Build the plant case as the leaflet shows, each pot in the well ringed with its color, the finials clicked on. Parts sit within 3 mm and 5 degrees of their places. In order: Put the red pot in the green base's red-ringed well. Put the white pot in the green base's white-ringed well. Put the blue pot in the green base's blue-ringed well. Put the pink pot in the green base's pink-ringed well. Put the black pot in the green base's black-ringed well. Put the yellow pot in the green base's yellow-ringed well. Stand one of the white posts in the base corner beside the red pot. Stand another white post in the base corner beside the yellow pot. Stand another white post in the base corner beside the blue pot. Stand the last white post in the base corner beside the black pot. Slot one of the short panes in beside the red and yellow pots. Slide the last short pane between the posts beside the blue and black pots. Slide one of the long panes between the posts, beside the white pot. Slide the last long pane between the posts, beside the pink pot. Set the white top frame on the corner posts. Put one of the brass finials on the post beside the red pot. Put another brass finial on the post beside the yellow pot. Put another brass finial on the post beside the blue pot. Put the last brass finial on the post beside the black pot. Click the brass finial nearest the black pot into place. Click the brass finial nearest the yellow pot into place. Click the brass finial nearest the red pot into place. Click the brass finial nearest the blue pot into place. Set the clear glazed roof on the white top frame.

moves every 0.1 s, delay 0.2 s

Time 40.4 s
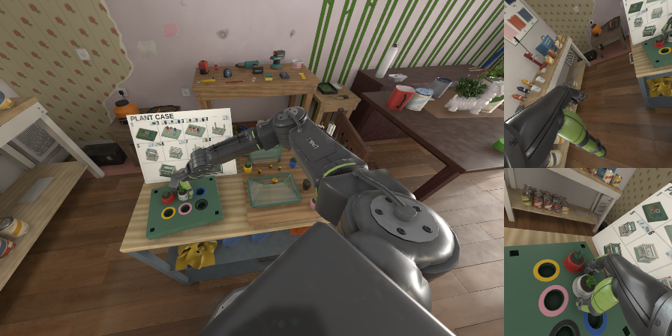C548 R429642346490598485413499549050t515515624i524578625m506582626r490541563l479540557e526565345 L376571213501600500563499422096t515512623i521394624m504394625r487393622l472396602e425535127 E461548

R532458514501501499500
R538464519r500499501
R541471522501501499500
R543475525501501499500e541484495
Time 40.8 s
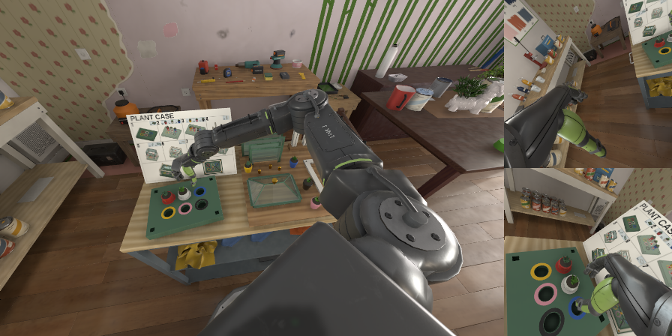C548 R438624350491599487413499549051t515514624i524579625m506580626r490541565l478540559e537554347 L376571213501600500563499422096t515512623i521394624m504394625r487393622l472396602e425535127 E461548

R544479527501501499500 Le500498500
R544482528502502498500
R544484529
R545488529501501498500
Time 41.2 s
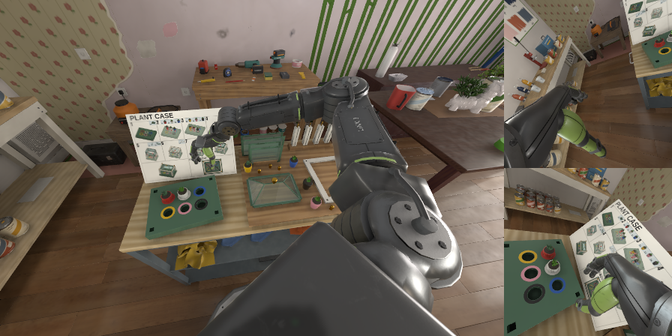C548 R456613361492599488414499551052t515513624i524580625m506581626r490540566l478540559e555547345 L376571213501600500563499422096t515512623i521394624m504394625r487393622l472396602e425535127 E461548

R545489530502501499500
R546491530502502499500
R547493529502502499500
R548495527502501498500
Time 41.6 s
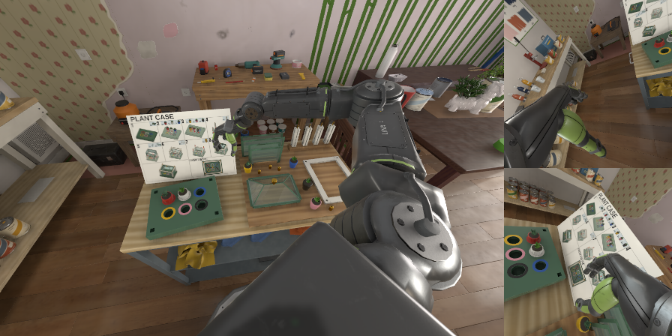C548 R475608374494599491415499553052t515513624i524580625m506581626r490540566l478540559e570548340 L376571213501600500563499422096t515512623i521394624m504394625r487393622l472396602e425535127 E461548

R549497525502501498500
R549499523502502499500
R550501520502502499500
R552503517502501498500
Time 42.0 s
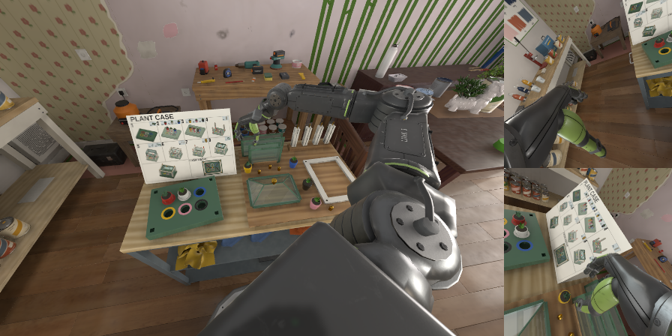C548 R496606386495600494416499555052t515513624i524580625m506581626r490540566l478540559e581550334 L376571213501600500563499422096t515512623i521394624m504394625r487393622l472396602e425535127 E461548

R552506513502501498500
R552509509501502499500
R552514505501502499500
R550517501502501498500
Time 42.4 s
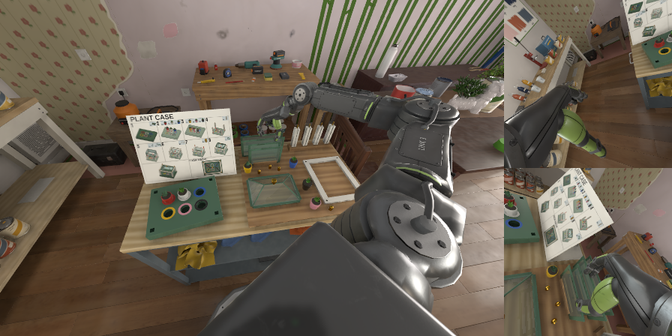C548 R519608394497600497418499557052t515513624i524580625m506581626r490540566l478540559e591552327 L376571213501600500563499422096t515512623i521394624m504394625r487393622l472396602e424535127 E461548

R543521498502501498500
R535524496
R525528495501501499500
R517530496
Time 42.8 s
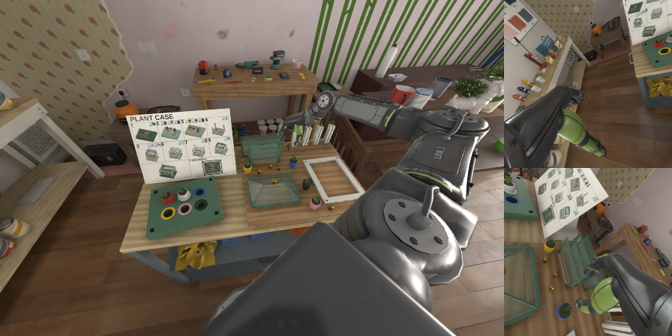C548 R540616395499600500419499558052t515513624i524580625m506581626r490540566l478540559e598554319 L376571213501600500563499422096t515512623i521394624m504394625r487393622l472396602e424535127 E461548

R509531498
R503527500
R500516500
hold
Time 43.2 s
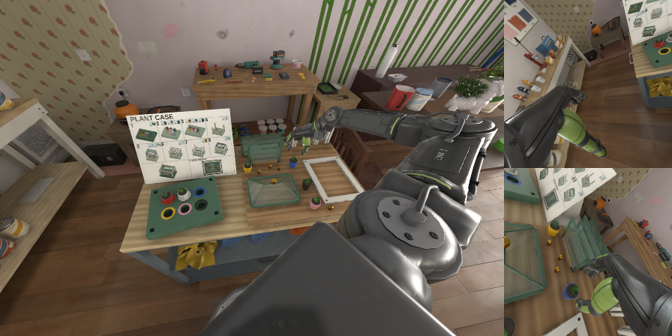C548 R549629394500600500419499559052t515513624i524580625m506581626r490540566l478540559e600554318 L376571213501600500563499422096t515512623i521394624m504394625r487393622l472396602e424535127 E461548

hold
hold
hold
hold
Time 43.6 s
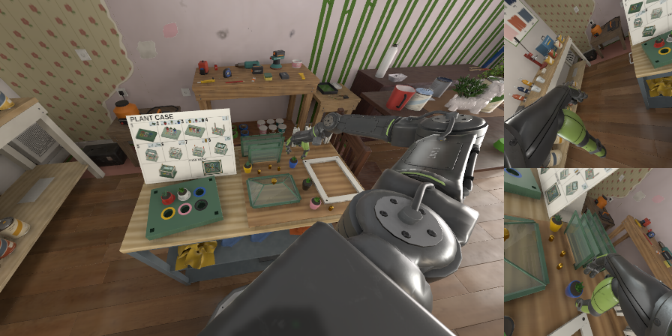C548 R549633394500600500419499559052t515513624i524580625m506581626r490540566l478540559e599555319 L376571213501600500563499422096t515512623i521394624m504394625r487393622l472396602e424535127 E461548

R497499500
R497499499
hold
hold
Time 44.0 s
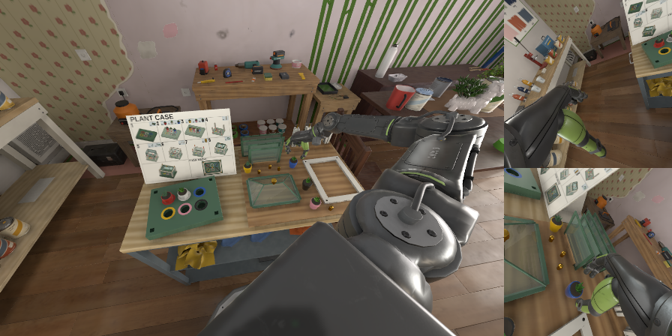C548 R548633394500600500419499559052t515513624i524580625m506581626r490540566l478540559e599555319 L376571213501600500563499422096t515512623i521394624m504394625r487393622l472396602e424535127 E461548

R500508500
R500518500499501499500
R500524499
R500524500
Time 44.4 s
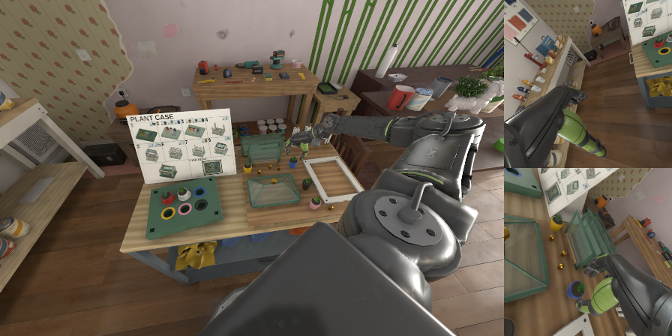C548 R548636394500600500419500559052t515513624i524580625m506581626r490540566l478540559e598555320 L376571213501600500563499422096t515512623i521394624m504394625r487393622l472396602e424535127 E461548

R500520500
R500514500
hold
R500501500
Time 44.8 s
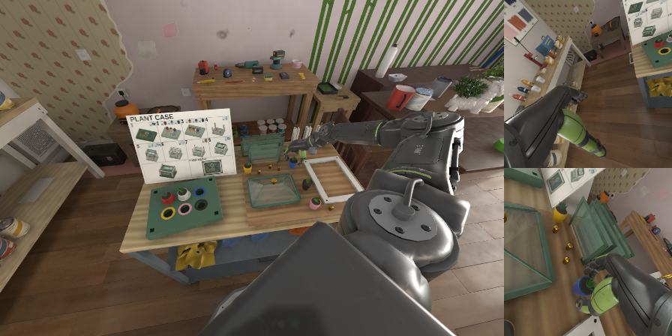C548 R548645393500600499420501560052t515513624i524580625m506581626r490540566l478540559e595556323 L376571213501600500563499422096t515512623i521394624m504394625r487393622l472396602e424535127 E461548

hold
Rt500512500i500488500m500488500
hold
Rt500502500i499499500m500499500
Rt500505499i499499499m500499499r500500499l501500499
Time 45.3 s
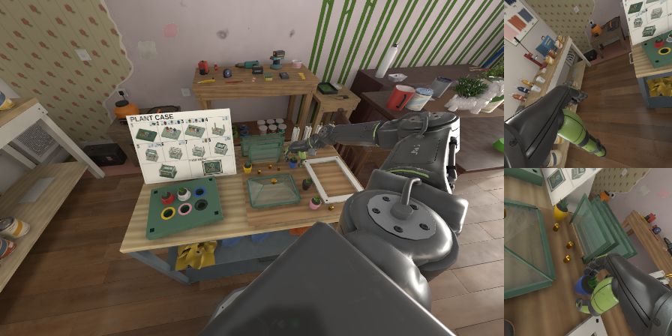C548 R549647394500600500420501560048t515515624i524578626m506579626r490540566l478540559e594557324 L376571213501600500563499422096t515512623i521394624m504394625r487393622l472396602e424535127 E461548

Rt501508498i499498499m500498498r500500497l501500497
Rt501510498i500494499m500494498
Rr500500497
Rt500507499r500500497l500500498
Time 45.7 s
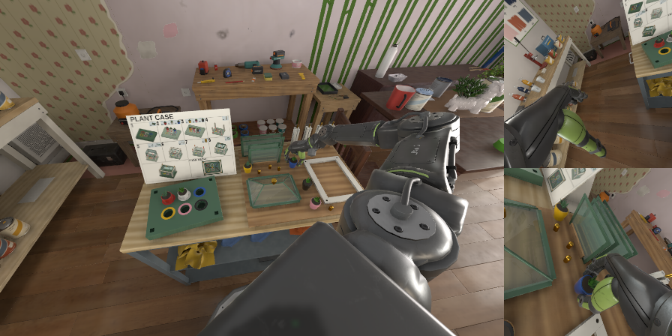C548 R549647394500600500420501560035t515522624i523573625m506573625r490540565l479540558e594557324 L376571213501600500563499422096t515512623i521394624m504394625r487393622l472396602e424535127 E461548

Rl500500498
Rr500500497l500500498
Rr500500497l500501498
hold
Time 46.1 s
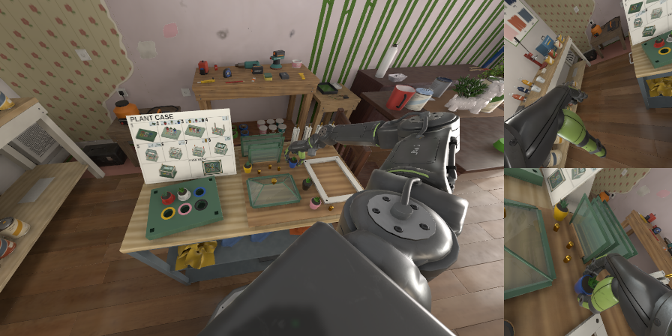C548 R549647394500600500420501560034t515523624i524572625m506572625r490540561l479540555e594557324 L376571213501600500563499422096t515512623i521394624m504394625r487393622l472396602e424535127 E461548

Rm500497500r500501498l500501498
R499491499
R499476499
R497461500r499501499l500501499
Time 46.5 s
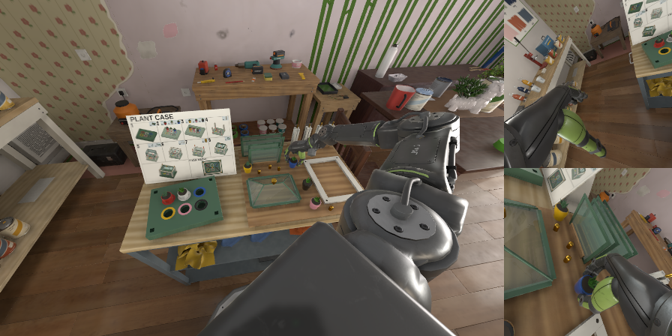C548 R549647394500600500420501560034t515523624i524572625m506572625r490540558l479541553e594557324 L376571213501600500563499422096t515512623i521394624m504394625r487393622l472396602e424535127 E461548

R495450498
R487450494
R472459488r500501499l500500499
R459472484500499500500
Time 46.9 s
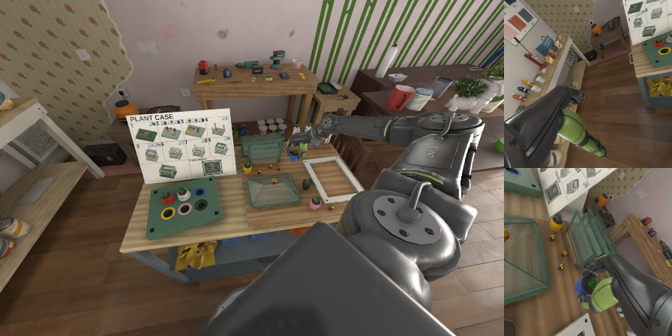C548 R547632393500600500420500560034t515523624i524572625m506572625r490541557l478542552e599555319 L376571213501600500563499422096t515512623i521394624m504394625r487393622l472396602e424535127 E461548

R452483481
R449491480
R448497479
R448501479
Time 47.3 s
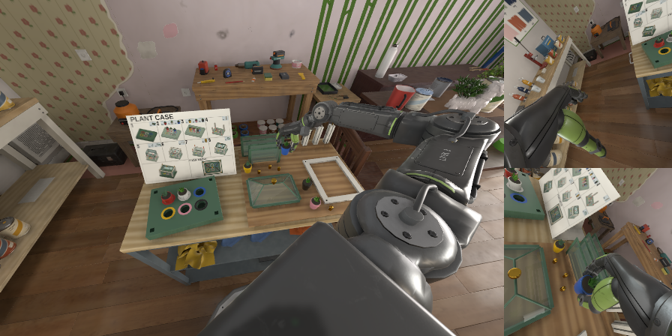C548 R532619387501600500419500559034t515523624i524572625m506572625r490542556l478542551e600554318 L376571213501600500563499422096t515512623i521394624m504394625r487393622l472396602e424535127 E461548

R449504479
R449505479e476500522 Le500500500
R449507479e472499524
R449508479
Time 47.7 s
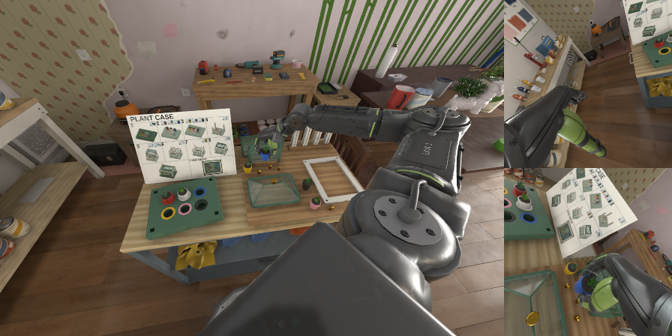C548 R510619378501600500419501559034t515523624i524572625m506572625r490542556l478542551e593555325 L376571213501600500563499422096t515512623i521394624m504394625r487393622l472396602e424535127 E461548

R450511478
R450511479
R451512480t502507499m500496499r500501500
R452513480
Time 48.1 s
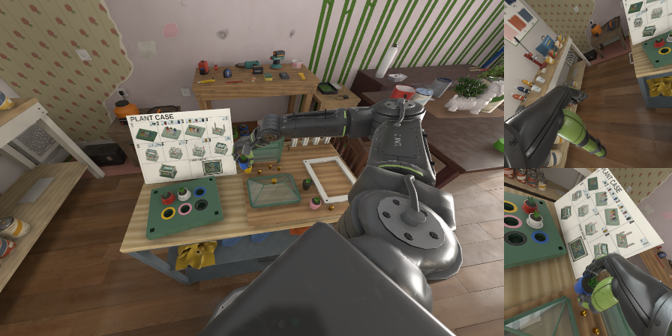C548 R487623368501600500419500559034t515523624i524572625m506572625r490542556l478542551e579555336 L376571213501600500563499422096t515512623i521394624m504394625r487393622l472396602e425535127 E461548

R451513480e453510515
R453514480e452509512
R455514481e453512508
R461513483e459513504
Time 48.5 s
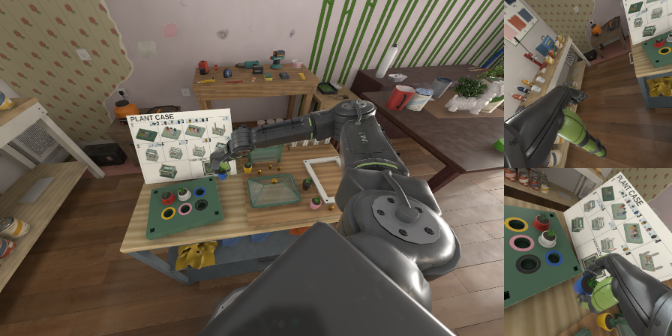C548 R465629359500600500419500559034t516522624i524572625m507572625r490543556l478542551e559560344 L376572213501600500563499422096t515512623i521394624m504394625r487393622l472396602e425535127 E461548

R468510487e466511501
R477508490e474507500
R485506493
R492502496
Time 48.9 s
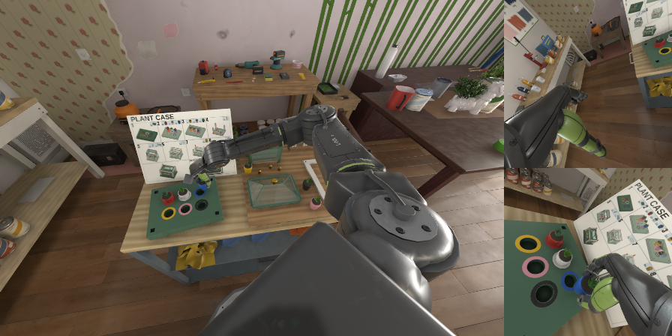C548 R448635352500600500420500559034t516522624i524572625m507572625r490543556l478542551e542565346 L376572213501600500563499422096t515512623i521394624m504394625r487393622l472396602e425535127 E461548

hold
Rt499508499m500497499
R502499500
hold
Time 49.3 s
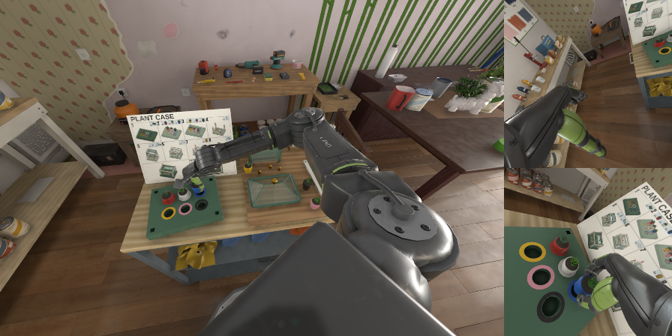C548 R443637350500600500420500559034t516522624i524572625m507572625r490543556l478542551e536566346 L376572213501600500563499422096t515512623i521394624m504394625r487393622l472396602e425535127 E461548

hold
hold
R503499500
hold
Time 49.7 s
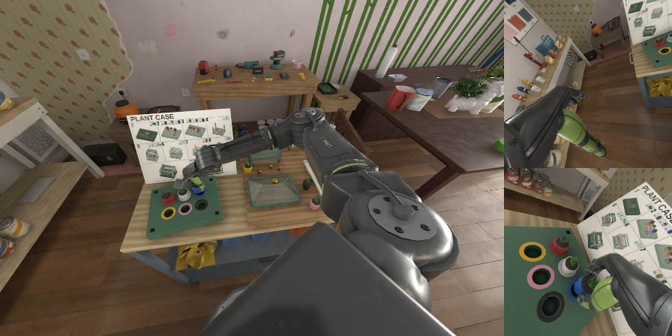C548 R443637350500600500420500559034t515523624i524572625m507572625r490543556l478542551e536566346 L376572213501600500563499422096t515512623i521394624m504394625r487393622l472396602e425535127 E461548

hold
R502499500
hold
hold
R501502500
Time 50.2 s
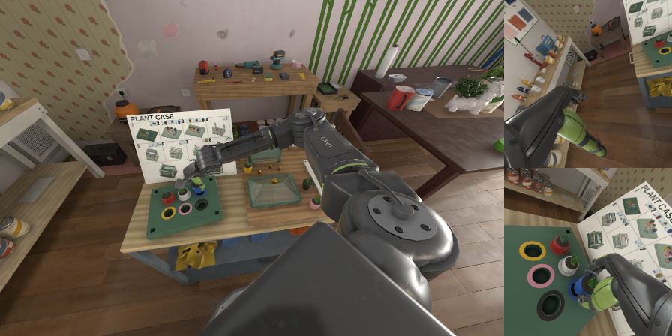C548 R444637350500600500420500559034t515523624i524572625m507572625r490543556l478542551e537566346 L376572213501600500563499422096t515512623i521394624m504394625r487393622l472396602e425535127 E461548

R501505500501500499500
R501505500t502508499
R500504500
R501507500
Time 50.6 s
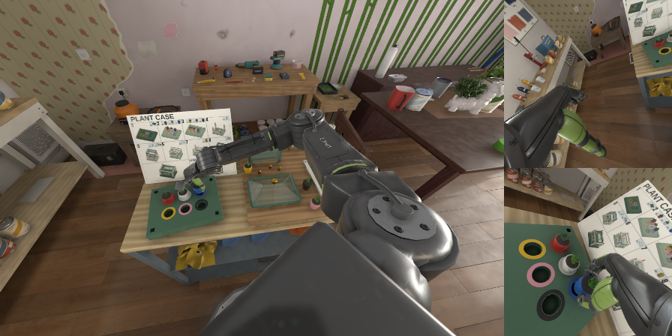C548 R444639350501600501420500559034t515523624i524572625m507572625r490543556l478542551e536567346 L376572213501600500563499422096t515512623i521394624m504394625r487393622l472396602e425535127 E461548

R501510499
R501509499
R501506500
R501503500
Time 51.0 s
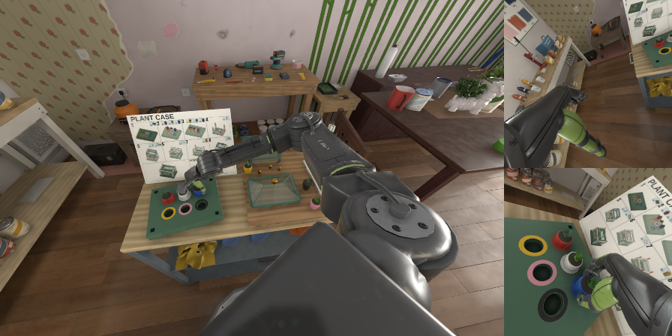C548 R443642350501600501420501559034t516523625i524572625m507572625r490543556l478542551e536569345 L376572213501600500563499422096t515512623i521394624m504394625r487393622l472396602e425535127 E461548

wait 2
R501501500t500504499i499498500m500498500
Rt500501500i500499500m500499500
Rt500498500i500502500m500502500
Rt500496500i500504500m500504500
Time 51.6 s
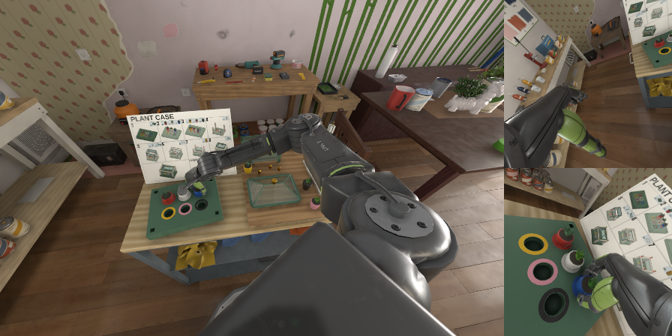C548 R443644350501600501420500559035t516522625i524572625m507572625r490543556l478542551e535570345 L376572213501600500563499422096t515512623i521394624m504394625r487393622l472396602e425535127 E461548

Rt500492500i500507500m500507500r500499502l500499501
Rt500494500i500505500m500505500l500499504
Rr500498506l500499503
Rr500499504l501499505
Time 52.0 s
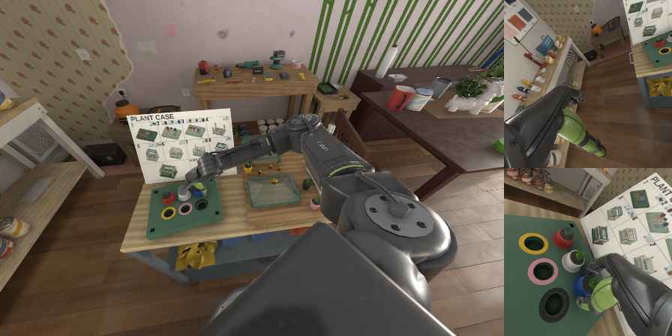C548 R443644350501600501420501559045t516517625i524577625m507577625r490542557l478541551e535570345 L376572213501600500563499422096t515512623i521394624m504394625r487393622l472396602e425535127 E461548

R501493500l501500503
R502481500t499501500r500500502l500500503
R508468501500499500500r500500502l500500502
R518460503500497500500r500500502e522474504
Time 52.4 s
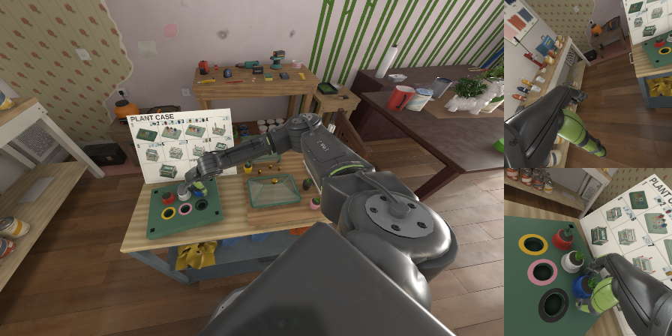C548 R443642350501600501420500559049t516515625i524578625m507579625r490541562l478540556e536570345 L376572213501600500563499422096t515512623i521394624m504394625r487393622l472396602e425535127 E461548

R530460505500496500500t500498500i500502500m500502500r500500502
R542468506499494500500r500500502l501500501
R550478505499492500500r500500502
R554485505500491500500
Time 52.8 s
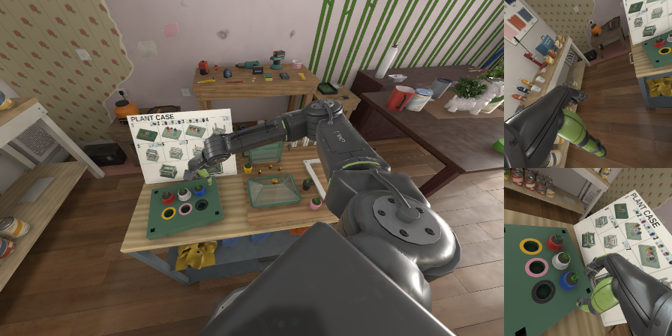C548 R453626352501600501417500556050t515515625i524579625m507579625r490541564l478540558e545561346 L376572213501600500563499422096t515512623i521394624m504394625r487393622l472396602e425535127 E461548

R555491504500491500500l500499501
R555496502499492500500
R555499500499492500500
R555501498499491500500
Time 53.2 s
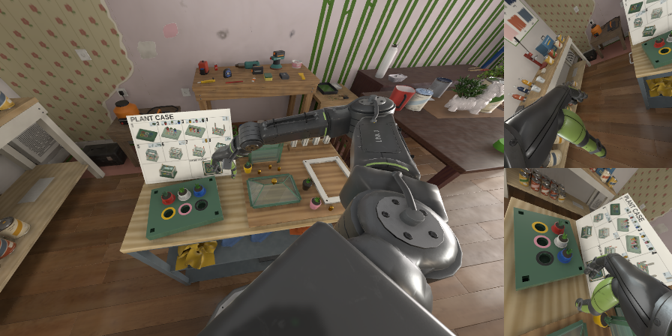C548 R476621354501600501410500544052t515513625i524580625m507580625r490541566l479539559e569556341 L376572213501600500563499422096t515512623i521394624m504394625r487393622l472396602e425535127 E461548

R555503497500491500500
R555505496500491500500
R554506494500491500500
R554507492500491499500e531499460
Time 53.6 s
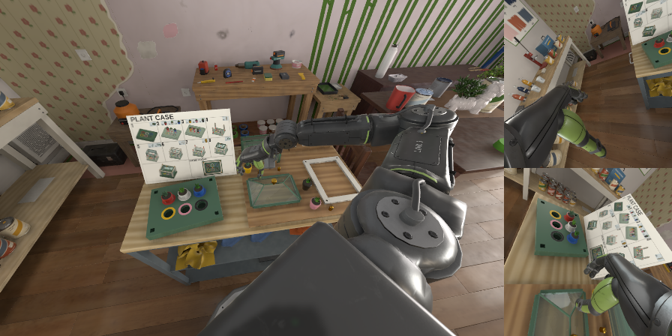C548 R500622353500600501405500532052t515513625i524580625m507580625r490541566l478539560e591555327 L376572213501600500563499422096t515512623i521394624m504394625r487393622l472396602e424535127 E461548

R553508491500491499500e527501458
R552508489500491500500
R552509488500491500500
R552511486499491499500
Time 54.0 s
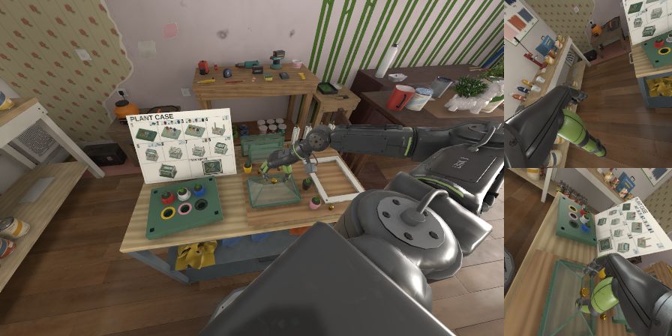C548 R524625350500600501402500520052t515513625i524580625m507580625r490541566l478539560e606554309 L376571213501600500563499422096t515512623i521394624m504394625r487393622l472396602e424535127 E461548

R550510486499491500500e513504464
R546510485500492500500e511505465
R541509485500493499500e508504470
R533508488500494499500
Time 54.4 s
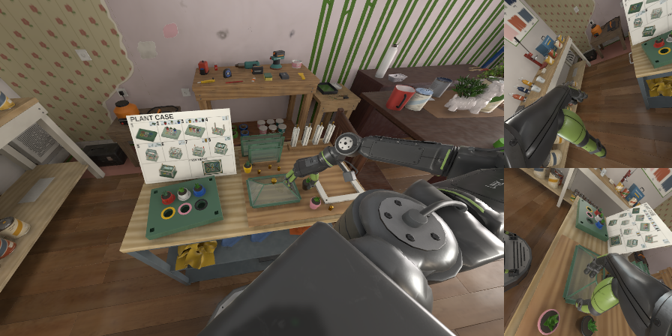C548 R546629344500600500400500507052t515513625i524580625m507580625r490541566l478539560e614554292 L376571213501600500563499422096t515512623i521394624m504394625r487393622l472396602e424535127 E461548

R524506491500495500500
R516503494500496500500
R510502496
hold
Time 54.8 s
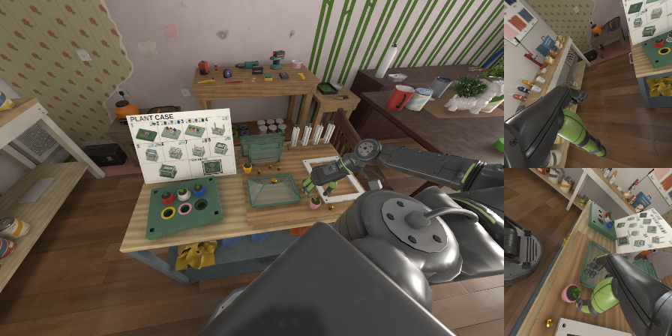C548 R560633338499600501400499499052t515513625i524580625m507580625r490541566l478539560e616556282 L376571213501600500563500422096t515512623i521394624m504394625r487393622l472396602e424535127 E461548

hold
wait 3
R498500501
R497500501
hold
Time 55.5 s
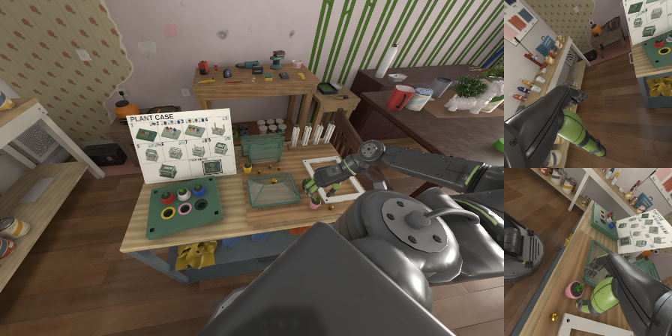C548 R562633337500600501400500498052t515513625i524580625m507580625r490541566l478539560e617556280 L376571213501600500563499422096t515512623i521394624m504394625r487393622l472396602e424535127 E461548

hold
hold
R501509501499500499500
R501518501
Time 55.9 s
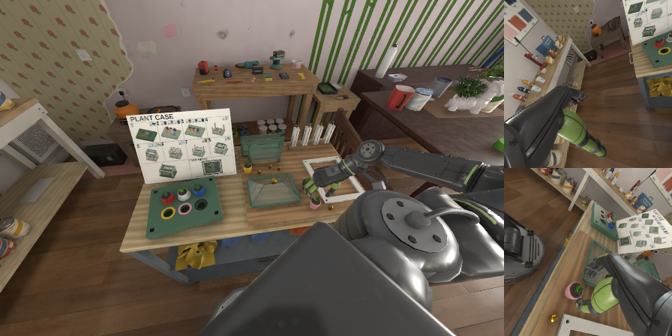C548 R561633338500600501400500498052t515513625i524580625m507580625r490541566l478539560e617556280 L376571213501600500563499422096t515512623i521394624m504394625r487393622l472396602e424535127 E461548

R500523502500500499500
R500524501
R500520500
R499514500
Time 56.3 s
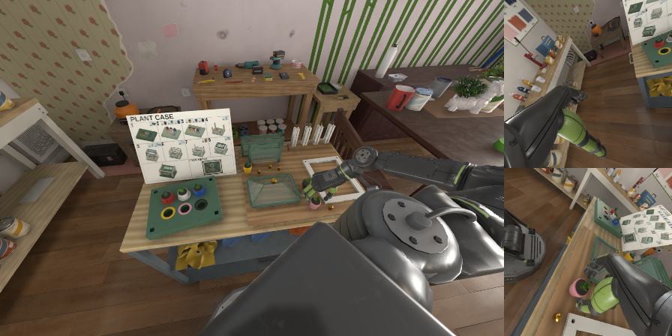C548 R562641338501600500400501498052t515513625i524580625m507580625r490541566l478539560e616557284 L376571213501600500563500422096t515512623i521394624m504394625r487393622l472396602e424535127 E461548

R499507501
hold
hold
Rt500506500i500494500m500494500
